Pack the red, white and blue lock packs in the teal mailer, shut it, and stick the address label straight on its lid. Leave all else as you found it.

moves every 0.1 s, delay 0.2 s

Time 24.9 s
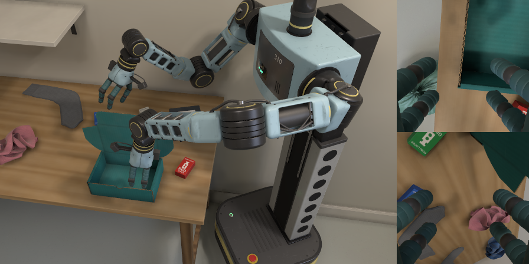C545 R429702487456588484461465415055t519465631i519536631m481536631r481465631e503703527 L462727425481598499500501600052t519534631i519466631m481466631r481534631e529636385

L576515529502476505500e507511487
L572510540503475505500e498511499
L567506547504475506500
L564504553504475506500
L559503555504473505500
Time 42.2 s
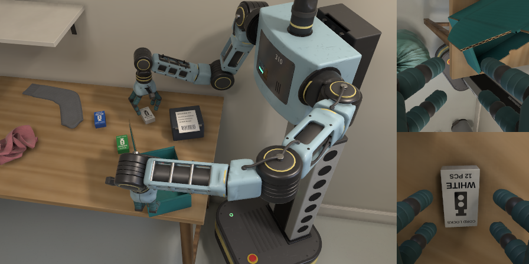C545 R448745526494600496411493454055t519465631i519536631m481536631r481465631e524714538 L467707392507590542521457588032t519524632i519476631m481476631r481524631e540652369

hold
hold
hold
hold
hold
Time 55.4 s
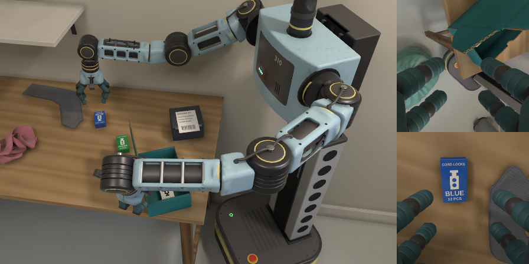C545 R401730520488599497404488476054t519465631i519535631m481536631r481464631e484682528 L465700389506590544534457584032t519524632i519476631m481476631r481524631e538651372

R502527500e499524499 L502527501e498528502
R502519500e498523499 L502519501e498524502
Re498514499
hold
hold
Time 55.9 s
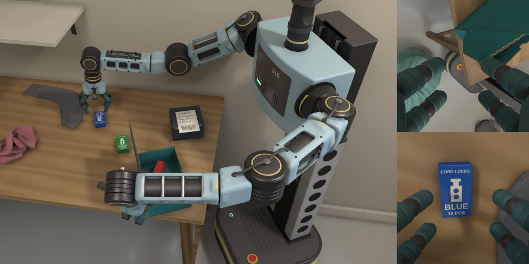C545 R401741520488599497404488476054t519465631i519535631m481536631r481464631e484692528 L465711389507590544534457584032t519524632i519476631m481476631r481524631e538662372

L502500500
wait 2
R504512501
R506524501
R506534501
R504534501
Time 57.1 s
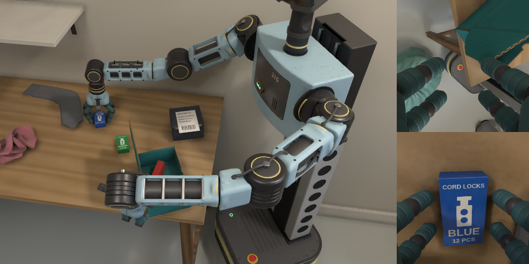C545 R402754520488599497404488476054t519465631i519535631m481536631r481464631e485695528 L464711389507590544534457584032t519524632i519476631m481476631r481524631e538662372

Rt500505500i500495500m500495500r500505500
Rt500505500i500495500m500495500r500505500
Rt500505500i500495500m500495500r500505500
Rt500505500i500495500m500495500r500505500
Rt500499500i500499500m500495500r500505500
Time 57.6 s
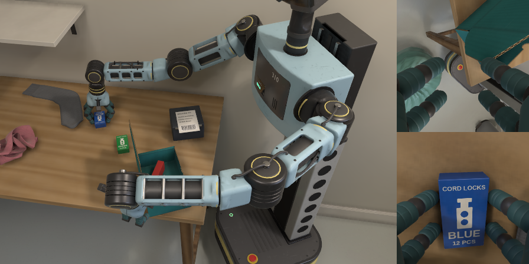C545 R402754520488599497404488476042t519472631i519529631m481530631r481470631e485695528 L464711389507590544534457584032t519524632i519476631m481476631r481524631e538662372

Rt500501500i500497500m500498500r500502500
Rt500506499i500490498m500491498r500508498
Rt500511497i500484496m500485496r500514496
Rt500512497i500483495m500483495r500517495
hold
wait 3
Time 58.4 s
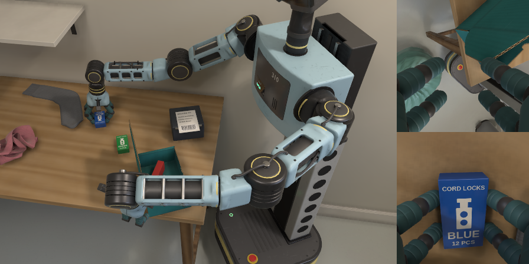C545 R402754520488599497404488476036t519474631i519527631m481526631r481474631e485695528 L464711389507590544534457584032t519524632i519476631m481476631r481524631e538662372

R503499500
hold
R503498499
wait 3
L502499501
R502495501e498491499 L502495501e498497502
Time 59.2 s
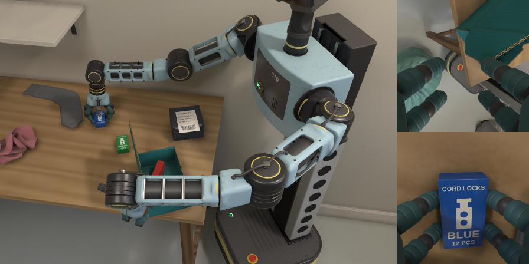C545 R402754520488599497404488476036t519474631i519527631m481526631r481474631e485696528 L464711389507590544534457584032t519524632i519476631m481476631r481524631e538662372

R502488501e498484499 L502488501e498490502
R502478501e498476499 L502478500e498481502
R503469500e499472499 L502470500e497474503
R503464500e499469499 L502465501e497470503
R503464500e498467499 L501465501e497469503
R502467500e498466499 L501467501e497470503
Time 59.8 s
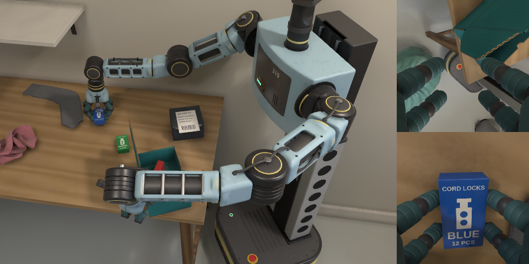C545 R402747520488599497404488476036t519474631i519527631m481526631r481474631e485688528 L465704389507590544534457584032t519524632i519476631m481476631r481524631e538654372

R502470500e498466499 L501470500e497471503
R502471500e498466500 L502471500e498471502
R502471500e498466500 L502473500e498472502
R502476501e498467499 L502477501e498474502
R503484501e497476499 L502485501
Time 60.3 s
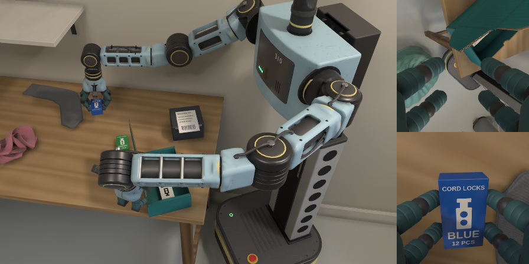C545 R402734520488599497404488476036t519474631i519527631m481526631r481474631e485676528 L464692389507590544534457584032t519524632i519476631m481476631r481524631e538642372

hold
hold
R502498500
hold
hold
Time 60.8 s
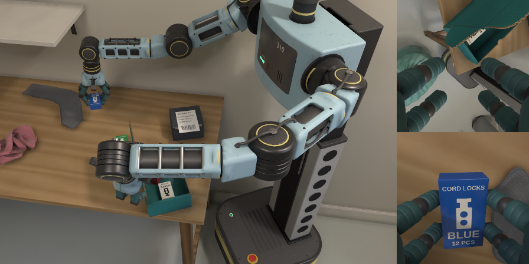C545 R402730520488599497404488476036t519474631i519527631m481526631r481474631e485671528 L464687389507590544534457584032t519524632i519476631m481476631r481524631e538638372

R516500493501491500500
R531502485502481501500
R550505475504469501500
R564507468505460501500
R573508463505454501500
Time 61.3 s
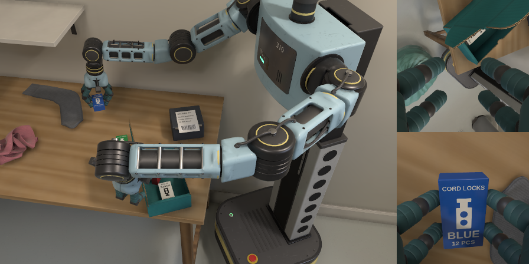C545 R408730516488599497409488461036t519474631i519527631m481526631r481474631e492682528 L464687389507590544534457584032t519524632i519476631m481476631r481524631e538638372

R576508460505451501500
R576507458506449501500
R575505456506449501500
R573502453506448502500
R571499450506448502500
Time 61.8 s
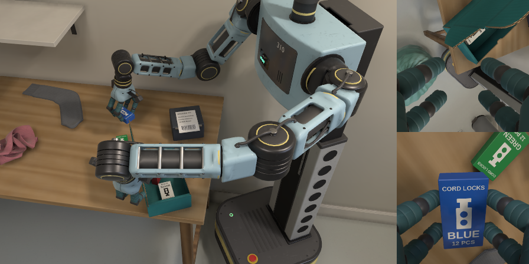C545 R436733501486599498451491413036t519474631i519527631m481526631r481474631e512700533 L465687389507590544534457584032t519524632i519476631m481476631r481524631e538638372

R568495447506448503500
R565493445507448504500
R560492444506448504500
R555492445506448504500
R545494445506448502500
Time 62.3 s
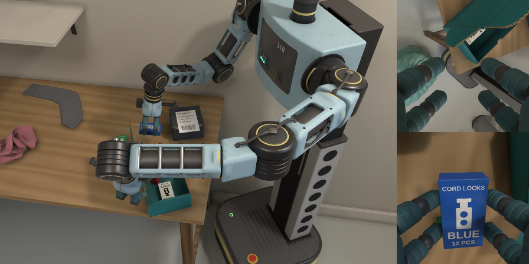C545 R462732480482598496520500402036t519474631i519527631m481526631r481474631e520704536 L465687389507590544534457584032t519524632i519476631m481476631r481524631e538638372

R535496446506448500500e484494478
R524499446506448498500
R515501446506448497500
R508502446506448496500
R502503447506448495500
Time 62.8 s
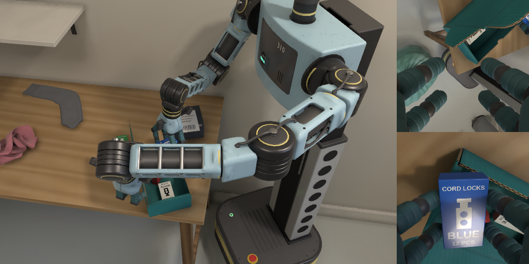C545 R476731458485599493579508439036t519474631i519527631m481526631r481474631e514701527 L465687389507590544534457584032t519524632i519476631m481476631r481524631e538638372

R498504447507449494500
R496504448507450494500
R496504452506453494500
R496503459505459495500
R497501472503472497500
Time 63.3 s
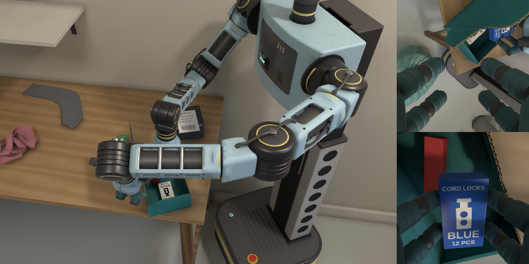C545 R475733437497600498600503504036t519474631i519527631m481526631r481474631e504690509 L465687389507590544534457584032t519524632i519476631m481476631r481524631e538638372

hold
hold
R500499500499498500500
hold
hold
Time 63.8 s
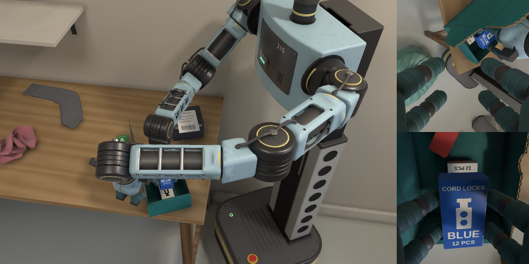C545 R475733429500600500596500528036t519474631i519527631m481526631r481474631e502684501 L465687389507590544534457584032t519524632i519476631m481476631r481524631e538638372

hold
R501499501
hold
hold
R500500502
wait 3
R501509502
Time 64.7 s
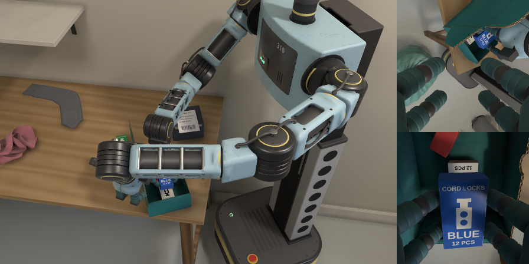C545 R474733429500600500596500528036t519474631i519527631m481526631r481474631e502684501 L465687389507590544534457584032t519524632i519476631m481476631r481524631e538638372

R501518502
R501528502
R501531501
R501528501
R501523502t500508498i500488497m500489497r500512497
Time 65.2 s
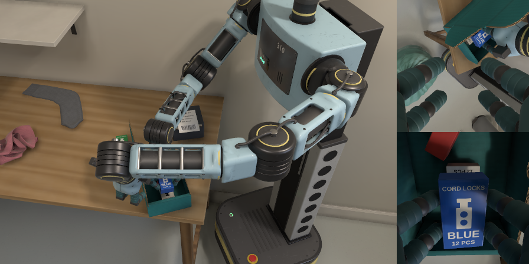C545 R474741429500600500596500528036t519474631i519527631m481526631r481474631e503685501 L465687389507590544534457584032t519524632i519476631m481476631r481524631e538638372

R501514502t500503499i500496499m500496499r500504499
Rt500499500i500501500m500501500r500499500
Rt500497500i500503500m500503500r500497500
Rt500495500i500505500m500505500r500495500
Rt500493500i500506500m500506500r500493500
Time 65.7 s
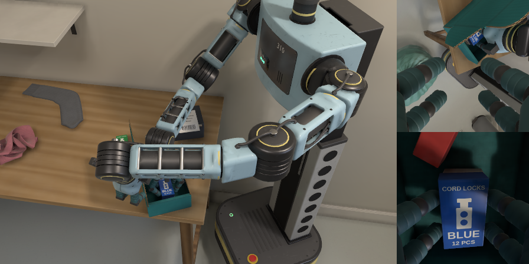C545 R475747429500600500596500528040t519472631i519529631m481528631r481472631e505686500 L465687389507590544534457584032t519524632i519476631m481476631r481524631e538638372

Rr500495500
Rt500497500i500503500
Ri500501500
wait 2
R501485501 L499511508
R500470503t500506500i500494500m500494500r500506500 L497525514
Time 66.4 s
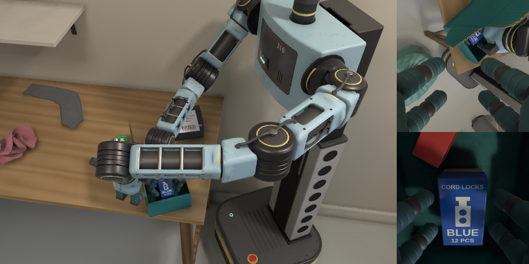C545 R474747429500600500596500528052t519466631i519534631m481534631r481466631e505686500 L465687389507590544534457584032t519524632i519476631m481476631r481524631e538638372

R500455512497500502500t500502500i500497500m500497500r500503500 L494543523
R499447525493500503500t500505500i500492499m500492499r500508499e491511535 L492552529
R500444540488501505500t500504500i500495500m500495500r500504500 L490545534
R499444552485501506500i500495500r500504500 L490531535
R497445560483502506500t500504501i500496501m500496501r500504501 L493516527
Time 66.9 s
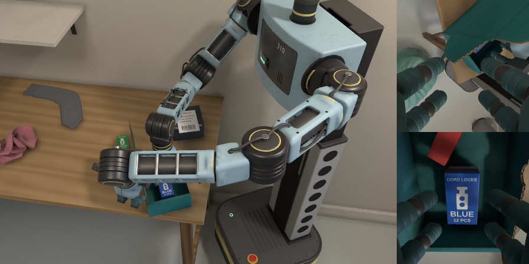C545 R474731434497600493596505528041t519471631i519528631m481528630r481472630e502688510 L462702397507589544534456583032t519524632i519476631m481476631r481524631e535644375

R494446562483503504500t500501500i500498500m500498500r500502500
R483449559484506498500t500506499i500491498m500491498r500509498e493497561
R470453553486510491500t500503499i500497499m500497499r500503499e483481554 L501500502
R457461545490516483500t500506499i500491498m500492498r500508498e475470540
R447469538493524476500t500499501i500503501m500503501r500497501e473466523
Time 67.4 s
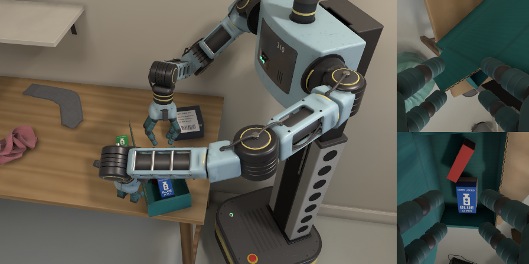C545 R470710457493595471597513519028t519477630i519521630m481521630r481479630e500691536 L460706403507590544534457584032t519524632i519476631m481476631r481524631e533647378

R446482529497531472500e474468506
R449492521501535471500e477471494
R454501513504538472500r500498501e480475484
R460506507506538473500
R471508495506532477500
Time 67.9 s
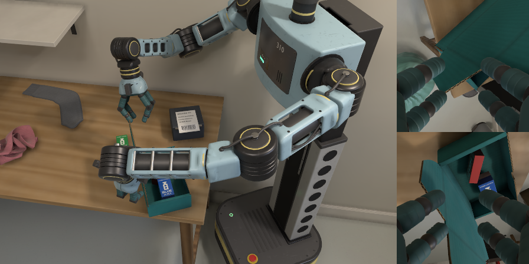C545 R449703468515593465595477480031t519476631i519523631m481524631r481476631e491679540 L460706403507590544534457584032t519524632i519476631m481476631r481524631e533646378

R483508485505524482500
R493505484504514489500
R499503489
hold
hold
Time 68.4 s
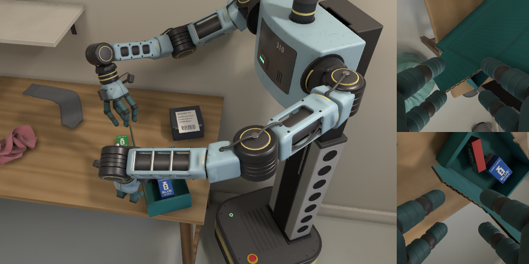C545 R442706464526590464576458451031t519476631i519523631m481524631r481476631e487674530 L460706403507590544534457584032t519524632i519476631m481476631r481524631e533646378

hold
hold
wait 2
R501499500 L502499501
hold
R501500500
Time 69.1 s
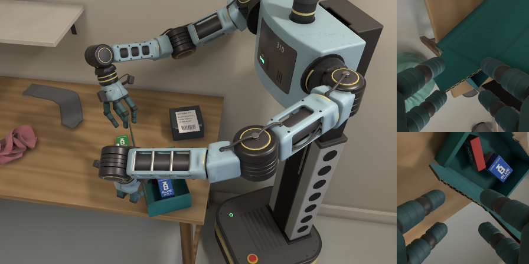C545 R442706464526590465576458450031t519476631i519523631m481524631r481476631e487674530 L460706403507590544534457584032t519524632i519476631m481476631r481524631e533646378

R501500500
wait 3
Re502504493
Re505508488
Re507510483
hold
hold
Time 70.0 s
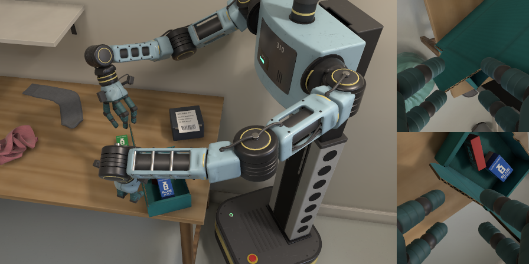C545 R441706464526590465576458450031t519476631i519523631m481524631r481476631e488676527 L460706403507590544534457584032t519524632i519476631m481476631r481524631e533647378

hold
hold
hold
hold
Le500510503
Le500514503
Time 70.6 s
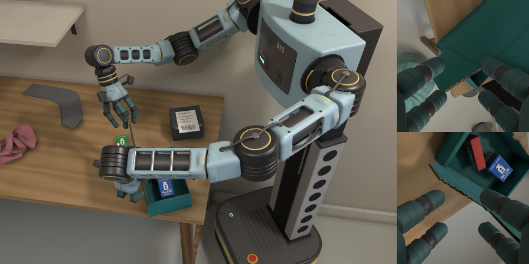C545 R441706464526590465576458450031t519476631i519523631m481524631r481476631e489677526 L460706403507590544534457584032t519524632i519476631m481476631r481524631e533646378

Le501519504
Le500521506
Le500522508
hold
hold
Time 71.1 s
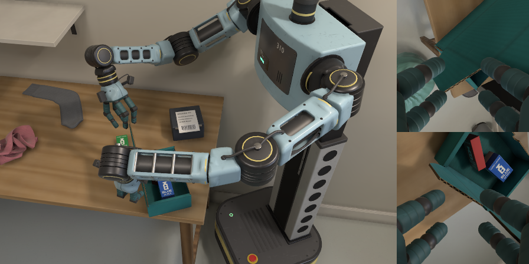C545 R441706464526590465576458450031t519476631i519523631m481524631r481476631e489677526 L460706403507590544534457584032t519524632i519476631m481476631r481524631e533651378

hold
hold
hold
R501508500501501498500 L500508501
R500516500503502496500t500505500i500495500m500496500r500505500 L498517501500501501500t500494500i500506500m500504501r500494500
R501522499503502496500 L498523502500500500500
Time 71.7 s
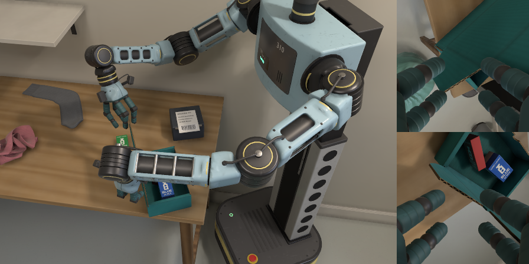C545 R441706464526590465576458450031t519476631i519523631m481524631r481476631e489677526 L460706403506590544534457584032t519524632i519476631m481476631r481524631e533655379

R501522499502504497500t500505500m500496500r500505500 L499523503500498500500m500504501
R503518501501512498500m500498500 L502517502500488499500t500497499i500503499m500503499r500497499
R505512503501523498500t500507498i500490497m500490497r500510497 L506511501500477498500t500499500i500501500m500503500r500499500
R509506506502536496500t500503499i500496499m500497499r500504499 L511506500500464496500
R512503507502545495500t500499500i500501501m500500501r500499501 L514503501502455494500
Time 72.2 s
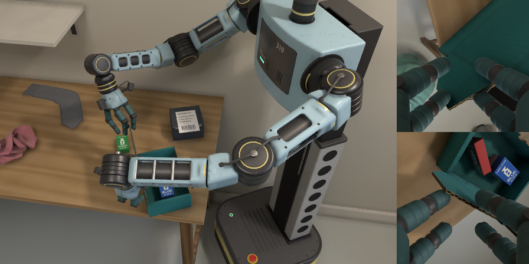C545 R441714464528590465569456443021t519482631i519519631m481520631r481481631e490680526 L459714404505590544528456585020t519518631i519482631m481480631r481519631e535659379

R515502507502551493500e529534516 L517502502503449493500
R516502505501554491500r500497501 L517501504505447493500
R517502503499555490500 L517501507507446493500
R518502501498555491500i500501500 L516502510508446493500m500502499r500499499e535509481
R518502498496555491500 L514502512509445494500m500503499
